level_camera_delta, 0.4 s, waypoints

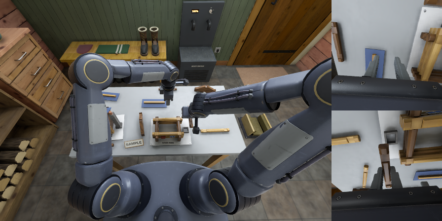R 130 589 354, 0 94 35, -100 0 -1, 16. L 13 602 469, 0 100 5, 1 5 -100, 35. Base. Camera 693, 0 83 55, 100 0 0

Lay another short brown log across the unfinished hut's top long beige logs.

R443504460499499500484 L500519599505500500500 B500500500
